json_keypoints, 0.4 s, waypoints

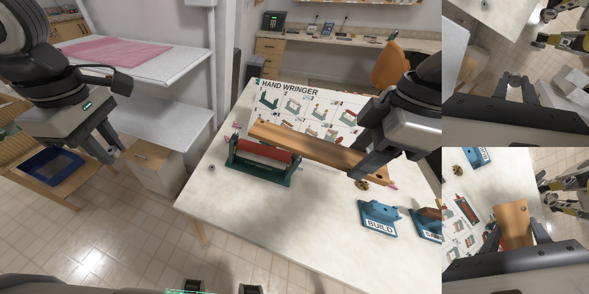R 311 -241 312, 0 0 -100, -90 44 0, 58. L 298 239 313, 0 0 -100, -100 0 0, 27. Base. Head 4 48. Camera 119 5 544, 67 5 -74, 7 -100 0
{"right": {"points": [311.7, -241.2, 432.4, 346.5, -258.5, 312.3, 276.3, -224.1, 312.4]}, "left": {"points": [298.4, 239.5, 432.5, 275.0, 239.0, 312.5, 321.7, 238.8, 312.5]}, "base": [0.0, 0.0, 0.000], "head": [0.071, 0.837]}

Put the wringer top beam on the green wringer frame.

{"right": {"points": [415.7, -210.1, 401.0, 456.8, -226.6, 284.4, 391.4, -208.3, 278.6]}, "left": {"points": [298.2, 239.5, 432.7, 288.2, 239.0, 312.7, 308.2, 238.9, 312.7]}}
